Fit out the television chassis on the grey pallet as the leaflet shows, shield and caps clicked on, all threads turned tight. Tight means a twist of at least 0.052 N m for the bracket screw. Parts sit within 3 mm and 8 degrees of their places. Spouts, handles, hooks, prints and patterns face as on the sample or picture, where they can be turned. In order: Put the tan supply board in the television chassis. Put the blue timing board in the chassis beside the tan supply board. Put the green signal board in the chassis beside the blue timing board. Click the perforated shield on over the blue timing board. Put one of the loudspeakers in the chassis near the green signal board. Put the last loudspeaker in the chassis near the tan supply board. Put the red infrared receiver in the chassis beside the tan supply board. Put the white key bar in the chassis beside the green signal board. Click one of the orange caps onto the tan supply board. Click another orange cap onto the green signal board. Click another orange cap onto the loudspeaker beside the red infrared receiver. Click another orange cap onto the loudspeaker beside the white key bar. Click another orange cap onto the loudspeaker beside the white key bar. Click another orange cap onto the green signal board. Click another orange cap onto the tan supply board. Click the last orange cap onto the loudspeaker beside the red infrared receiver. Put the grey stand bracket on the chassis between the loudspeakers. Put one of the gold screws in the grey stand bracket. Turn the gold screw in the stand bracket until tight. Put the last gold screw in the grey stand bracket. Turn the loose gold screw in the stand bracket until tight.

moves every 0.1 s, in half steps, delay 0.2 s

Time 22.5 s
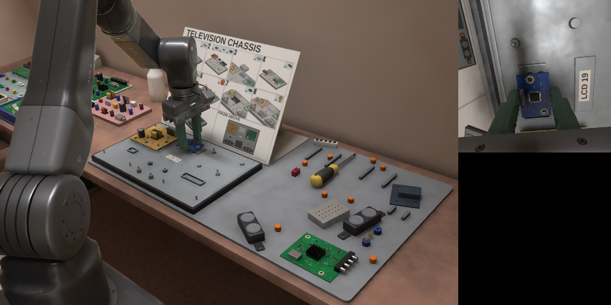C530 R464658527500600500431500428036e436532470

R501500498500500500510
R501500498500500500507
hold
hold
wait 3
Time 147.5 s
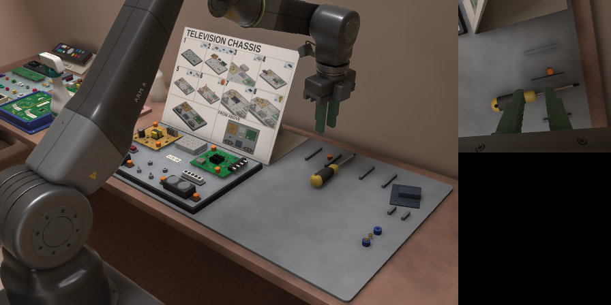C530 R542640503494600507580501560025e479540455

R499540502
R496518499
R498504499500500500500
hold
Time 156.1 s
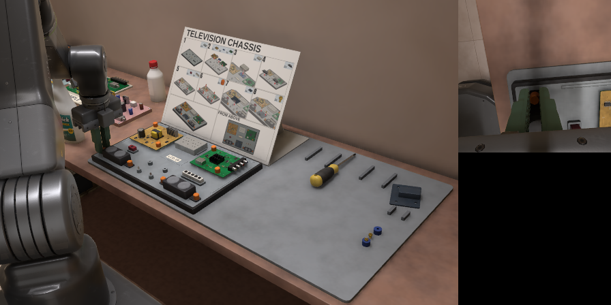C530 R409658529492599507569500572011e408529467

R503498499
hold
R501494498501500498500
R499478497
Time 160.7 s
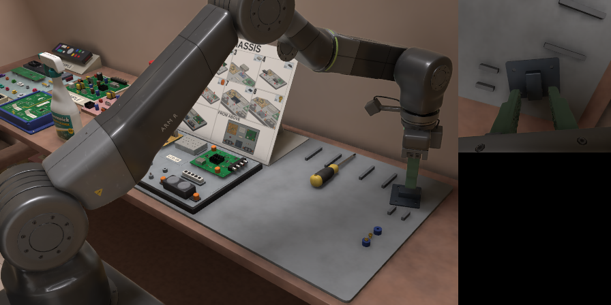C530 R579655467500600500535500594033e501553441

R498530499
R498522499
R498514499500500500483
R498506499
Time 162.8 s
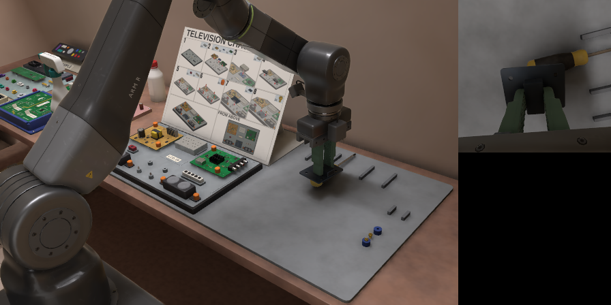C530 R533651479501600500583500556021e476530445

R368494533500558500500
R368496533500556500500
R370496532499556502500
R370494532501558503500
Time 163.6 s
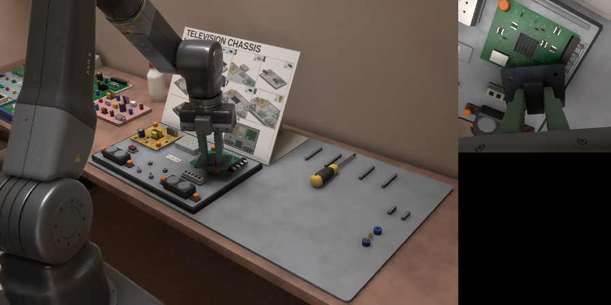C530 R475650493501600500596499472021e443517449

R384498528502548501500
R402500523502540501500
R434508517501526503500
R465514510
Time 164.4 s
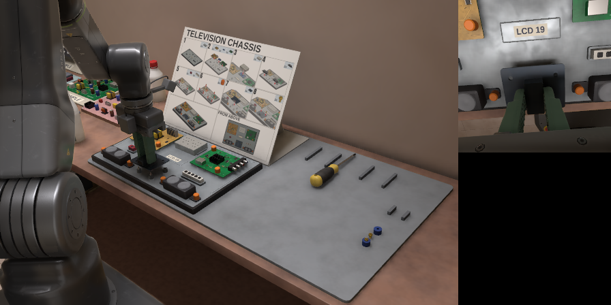C530 R441652502500600500573500431021e423517452

hold
hold
R503498497
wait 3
R501500498
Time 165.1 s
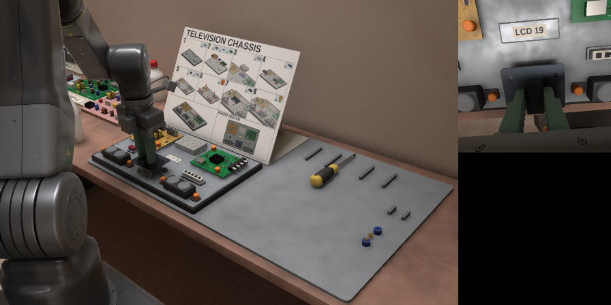C530 R441652502500600500573500431021e423517453

R501506498500502500500
R501510498
R500510500
R500508500
R501508498
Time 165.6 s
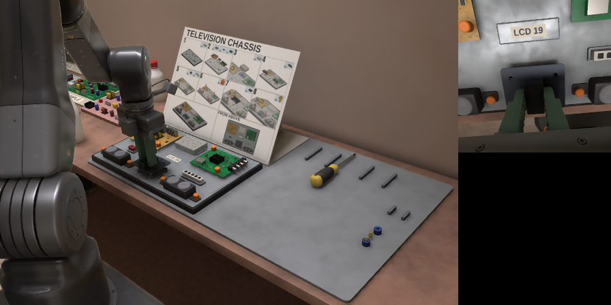C530 R441654502500600500572500431021e423518454

R501508498
R501508498
R501506498
hold
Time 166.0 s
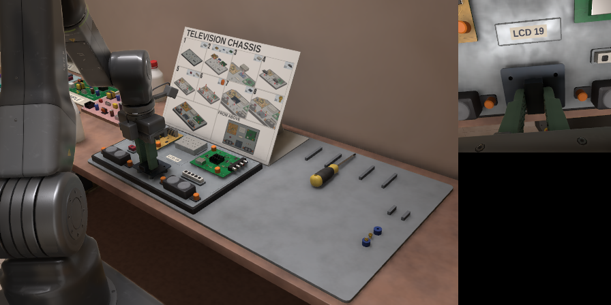C530 R441656502500600500572500431021e423519456

hold
R501500498500500500510
R501500498500500500506
hold
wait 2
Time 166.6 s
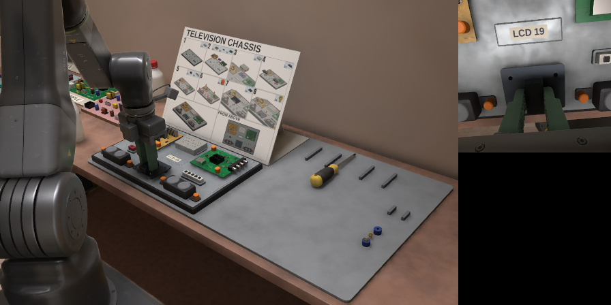C530 R441657502500600500572500431021e423519456

hold
R501496498
R501480498
R506464496
R523460482500498500500
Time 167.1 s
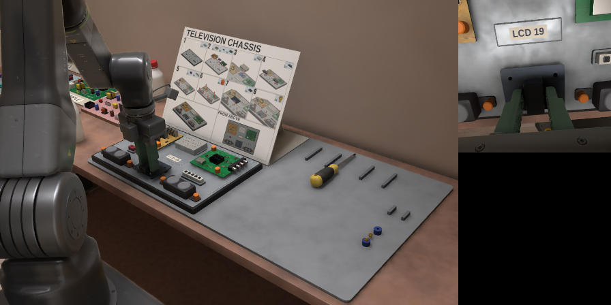C530 R441657502500600500572500431027e423519456

R546462468500496500485
R575476450500492500500
R593490437500488500500
R602500432500486500500
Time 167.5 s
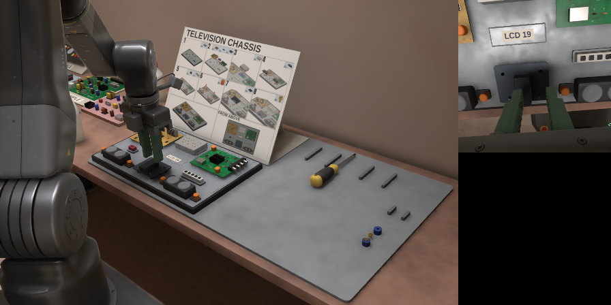C530 R446649499500600500573500432027e426515449

R604504430500486500500
R606504431499484497500
R606504431499484497500
R604504430501484498500
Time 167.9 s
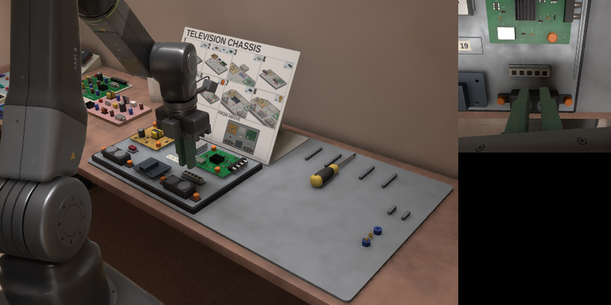C530 R465648486499600500579501438012e437513443

R604504430501484498500
R606506431498484499500
R606506431498484499500
R606504431499484497500
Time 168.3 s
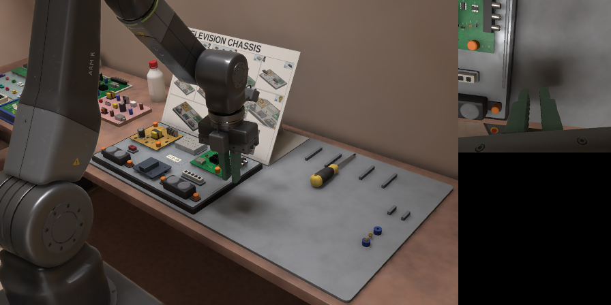C530 R491649469499600501586501450012e450514438

R606504431499484497500
R604504430499484497500
R604506430501484498500
R605504433500484500500
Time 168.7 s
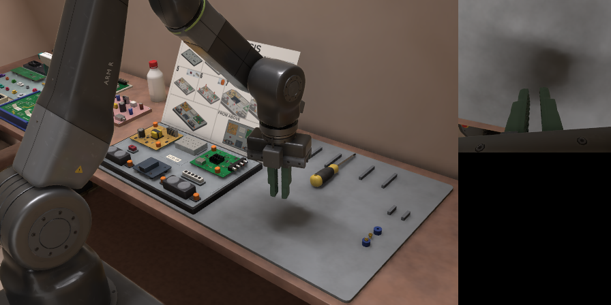C530 R512650456499600500591501459012e464517433

R600506435498486499500
R588508442499488497500
R570508453499490497500
R545512470
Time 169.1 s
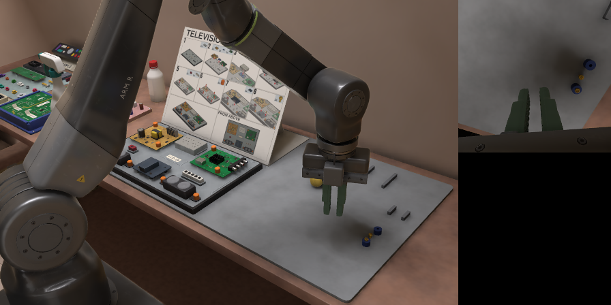C530 R535651441499600500596501470012e479523426

R521516486
R506510494
hold
hold
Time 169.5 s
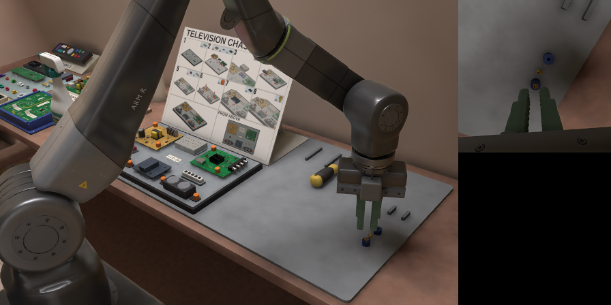C530 R549655432500600500597500476012e486528424

hold
R499498502
R499502502
R497514501
R495526503
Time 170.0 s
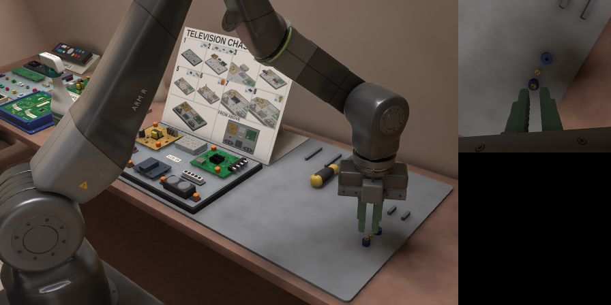C530 R549655432500600500597500476012e487528424

R495526503500498500500
R498520499
R498510499
hold
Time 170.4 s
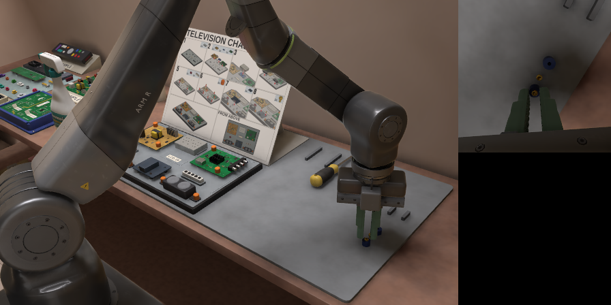C530 R549660433500600500597500476012e489530425

hold
R498498499500500500488
hold
hold
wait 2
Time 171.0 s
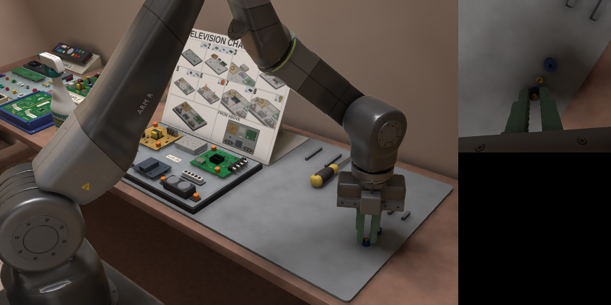C530 R549661433500600500597500477012e490531425

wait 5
R497498501
R496498501
hold
hold
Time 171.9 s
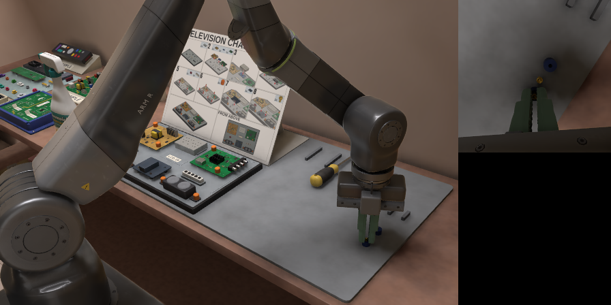C530 R549661433500600500597500477006e490531425

R497490501
R496480501
R491466503
R482458511500498500500
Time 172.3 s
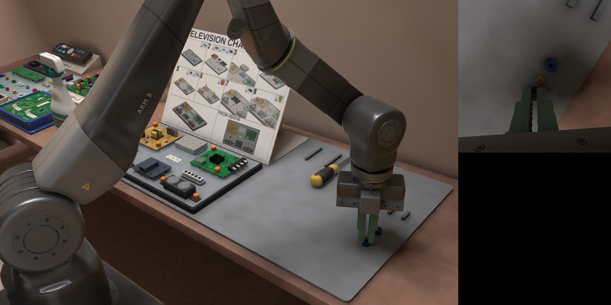C530 R548661433500600500597500477006e489531425

R457462530500486500500
R430470549500472500500
R411482562500458500500
R401492567502448501500
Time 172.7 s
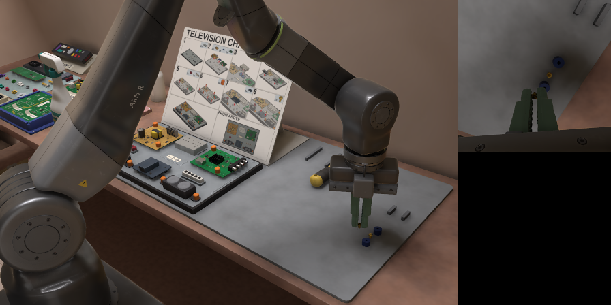C530 R544653436500600500598500481005e483525425

R398496570502442501500
R396496570500442500500
R395496572500442500500
R397498572502442501500
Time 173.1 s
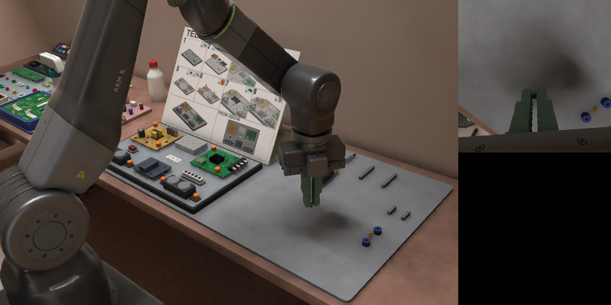C530 R523651451500600500598500519005e469519431

R398498570501442503500
R398496570499442502500
R398496570500442500500
R398498570502442501500
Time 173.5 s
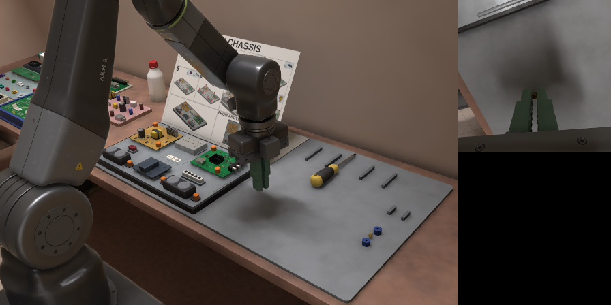C530 R500650466500600500580500559005e455516438

R398498570501444503500
R398498570501444503500
R400498571502442501500
R402498570502444501500
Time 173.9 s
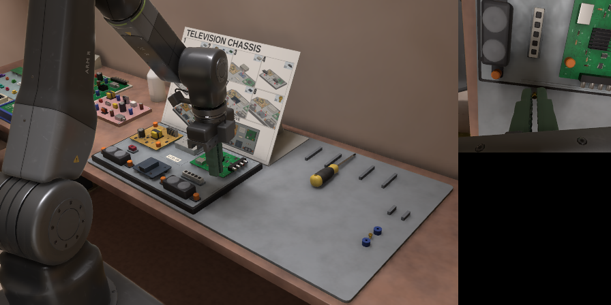C530 R478650482500600499547500588005e442515444

R413500561499452502500
R430504549499464502500
R454510533502480501500
R476514517502492501500
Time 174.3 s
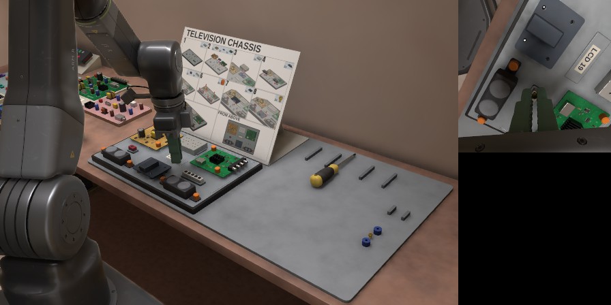C530 R456650497501600499508501600005e431516450

R490510505
hold
hold
hold
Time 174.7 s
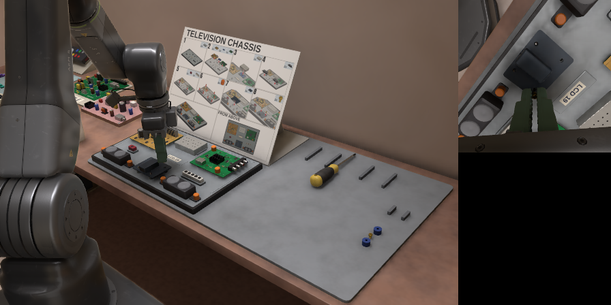C530 R449652502500600500498500600005e427518454

hold
R503500499
R503500497
R503498497
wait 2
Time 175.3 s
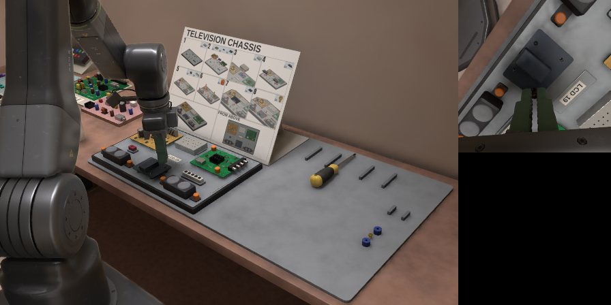C530 R450653502500600500498500600005e427518454

hold
R501502498
R499506497
R499510497
R499510497
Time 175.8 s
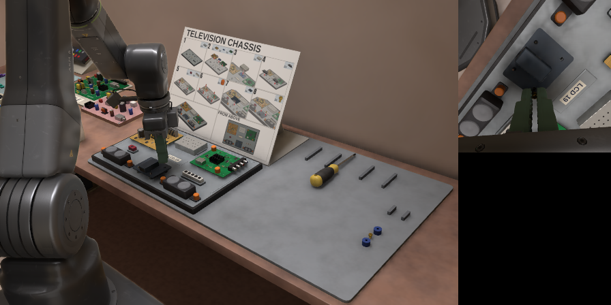C530 R450653502500600500498500600005e428518454

R501510498
R501508498
R501508498
R501508498
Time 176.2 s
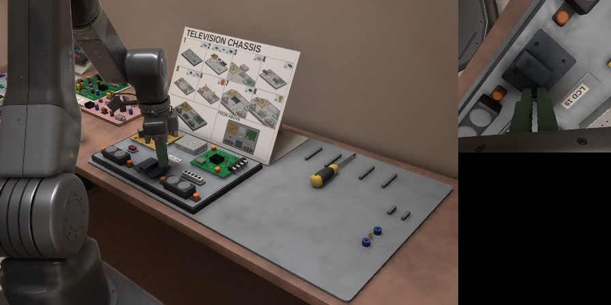C530 R450655502500600500498500600005e428519456

R501506498
hold
hold
R500504500500546500500
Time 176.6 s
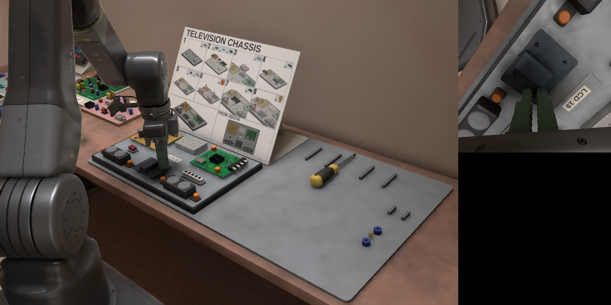C530 R450656502500600500498500600005e428520457

R500504500500594500500
R500504500500612500500
R500504500500612500500
R501504498500612500500
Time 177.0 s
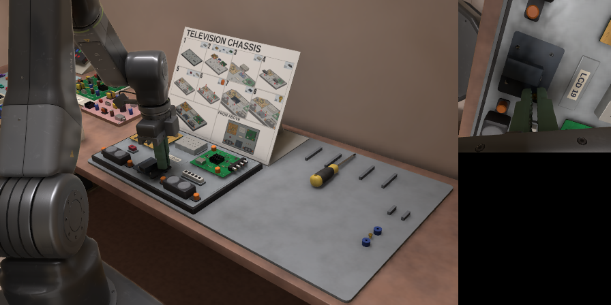C530 R450656502500600500532500595005e428520457

R501504498500614500500
R501504498500614500500
R501504498500612500500
R501504498500612500500
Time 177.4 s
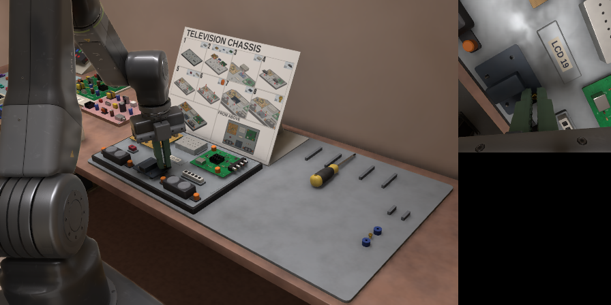C530 R450657502500600500596500528005e428520457

R501504498500614500500
R501504498500614500500
R501504498500612500500
R501504498500612500500
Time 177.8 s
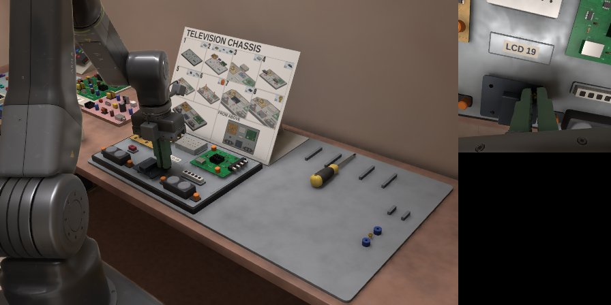C530 R450657502500600500584500446005e428520457

R501504498500614500500
R501504498500614500500
R499504497500612500500
R499504497500612500500
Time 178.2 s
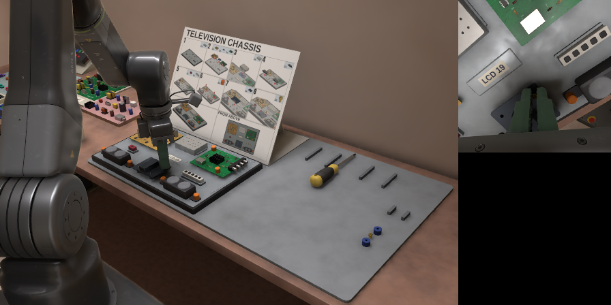C530 R450657502500600500514500401005e428520457

R499504497500614500500
R499504497500614500500
R499504497500604500510
R499504497500564500506
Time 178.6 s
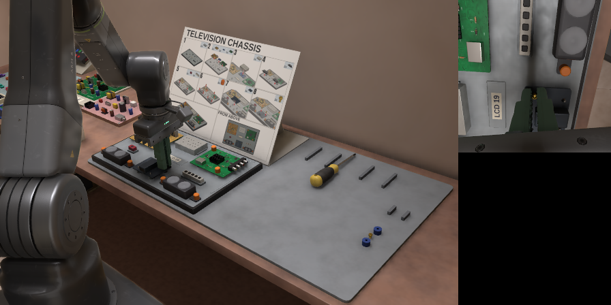C530 R450657501500600500435500424005e428520457

R501504498500524500500
hold
R500500500500492500500
R498482499500452500500
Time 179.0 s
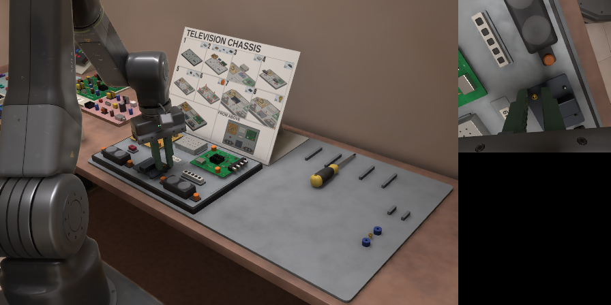C530 R450657501500600500411500455015e428520457

R499470497500408500500
R501476498500390500500
R501492498500388500500
R501498498500386500500
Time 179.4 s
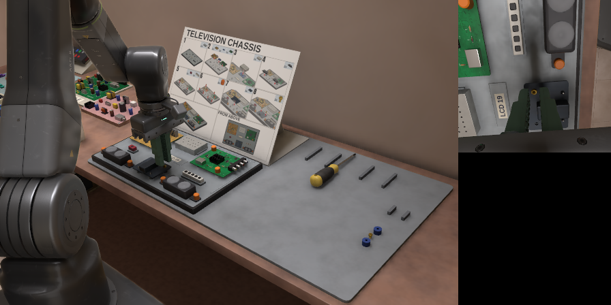C530 R450653501500600500440500420011e428518454

R501498498500386500500
R501498498500386500500
R498500499500386500500
R498500499500386500500
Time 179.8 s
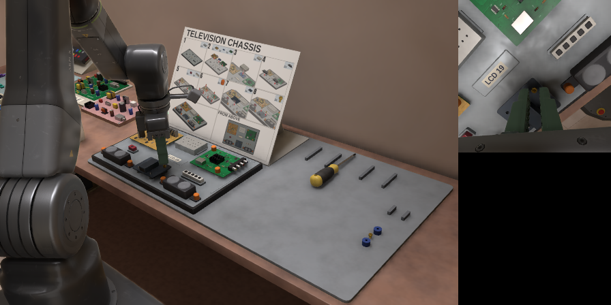C530 R450653501500600500523500403011e428518454

R501500498500386500500
R501498498500388500500
R501498498500388500500
R500498500500386500500
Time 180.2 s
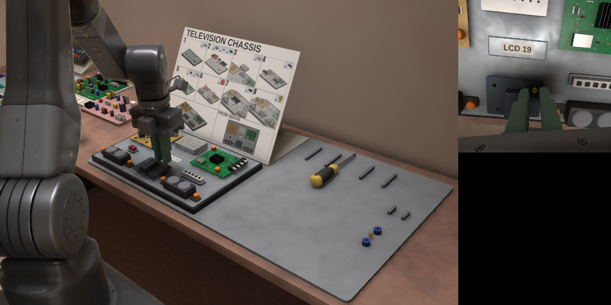C530 R450653502500600500589500455011e428518454

R500500500500386500500
R501500498500386500500
R501500498500386500500
R499506497500386500500
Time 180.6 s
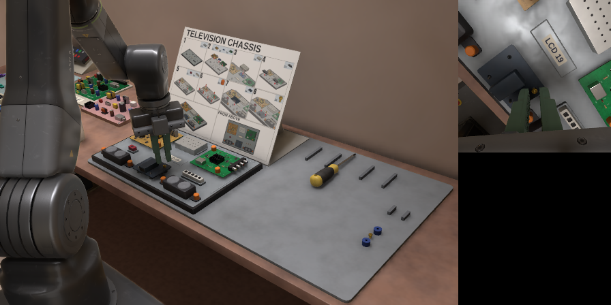C530 R450653502500600500592500539011e428518454

R499514497500386500500
R501516498500386500500
R501514498500396500500
R501506498500436500500
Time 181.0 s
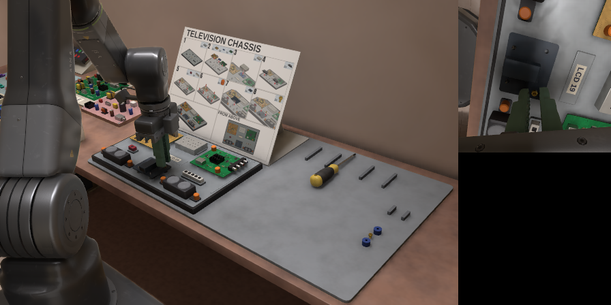C530 R450655502500600500530500595011e428519455

R501500498500478500500
R501498498502496501500
hold
hold
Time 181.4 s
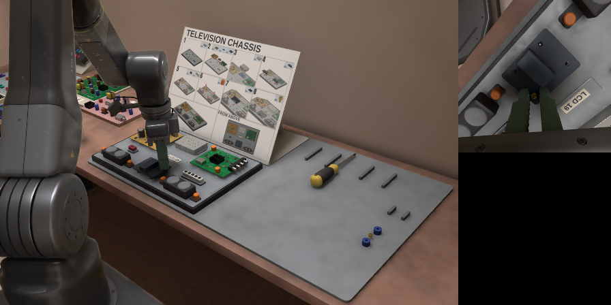C530 R450657502500600499490501600011e428520457

R501500498
R501500498500500500488
hold
hold
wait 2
